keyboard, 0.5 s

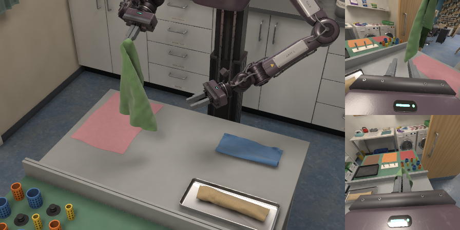R -164 756 1368, -43 46 -78, -88 0 48, 2. L 58 1000 1334, -92 20 -34, -35 0 94, 30. Base. Camera 2069, -1 62 78, 100 1 0

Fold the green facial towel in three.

R> a5 f1 x2 L> a4 f1 B -1 1 0.1
